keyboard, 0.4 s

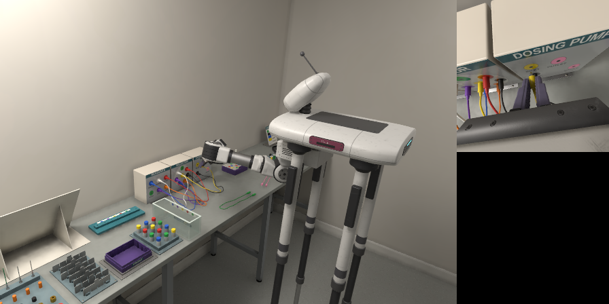R -127 833 1949, -51 77 39, 61 1 79, 12. Base. Camera 966, 2 35 94, 100 -6 0

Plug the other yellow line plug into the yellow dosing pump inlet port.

> a6 w6 x12
